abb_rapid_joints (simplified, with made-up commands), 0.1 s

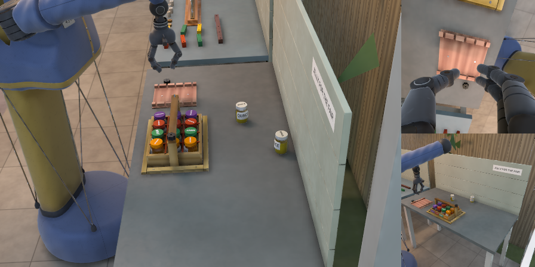R joints 109 6 -106 127 -67 7 5, 475 117 161, 0 0 -100, -91 -41 0, 36, tips 0 -30 177, 15 28 178, -15 29 178. Torso joints 694. Base. Camera 1214 -1734 1185, -25 78 -58, 96 27 -6
MoveAbsJ [109.3,6.1,-106.3,126.7,-67.5,7.3,5.2], v10, fine, tool0;
g_MoveTo 35.8;
Set_thumb [0.0,-29.7,176.7];
Set_index [15.2,28.5,178.2];
Set_middle [-15.2,28.6,177.9];
Set_torso [694.4];
Set_base [0.0,0.0,0.0];

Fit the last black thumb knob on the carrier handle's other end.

MoveAbsJ [107.3,0.7,-105.3,123.6,-68.1,6.4,12.8], v300, fine, tool0;
Set_thumb [0.0,-29.1,176.7];
Set_index [15.2,28.6,178.1];
Set_middle [-15.2,28.7,177.9];
Set_base [-0.1,0.1,0.0];
